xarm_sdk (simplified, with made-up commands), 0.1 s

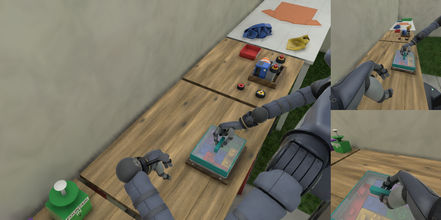R 396 -73 92, -5 57 -82, 99 13 3, 10, tips 18 33 124, 25 58 125, 6 58 124, -10 44 55, -22 42 51. L 399 301 264, -39 -37 -85, -69 73 -1, 34, tips 15 -22 124, 24 -71 125, 6 -71 125, -10 -41 65, -21 -39 60. Base. Camera 50 727 1054, 48 -56 -67, -75 -67 2
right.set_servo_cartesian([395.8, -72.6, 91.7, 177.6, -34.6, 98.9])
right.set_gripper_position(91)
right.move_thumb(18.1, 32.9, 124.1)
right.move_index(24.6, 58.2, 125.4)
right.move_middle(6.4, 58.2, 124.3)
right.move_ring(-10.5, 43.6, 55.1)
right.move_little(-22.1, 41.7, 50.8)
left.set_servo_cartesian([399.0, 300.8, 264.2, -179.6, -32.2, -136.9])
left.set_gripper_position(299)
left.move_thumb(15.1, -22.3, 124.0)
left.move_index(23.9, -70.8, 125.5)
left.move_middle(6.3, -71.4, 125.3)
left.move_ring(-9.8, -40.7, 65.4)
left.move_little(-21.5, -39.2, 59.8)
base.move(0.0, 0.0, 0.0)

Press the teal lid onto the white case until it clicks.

right.set_servo_cartesian([395.1, -71.5, 88.2, 178.8, -35.1, 97.6])
right.set_gripper_position(0)
right.move_thumb(18.5, 56.1, 115.7)
right.move_index(21.7, 47.5, 121.3)
right.move_middle(5.7, 49.6, 120.3)
right.move_ring(-10.8, 42.7, 55.5)
right.move_little(-21.2, 40.9, 51.6)
left.set_servo_cartesian([401.4, 301.2, 263.7, -179.7, -32.4, -136.9])
left.set_gripper_position(302)
left.move_thumb(15.2, -21.8, 124.0)
left.move_index(23.9, -71.5, 125.5)
left.move_ring(-9.8, -40.7, 64.8)
left.move_little(-21.3, -39.2, 59.8)
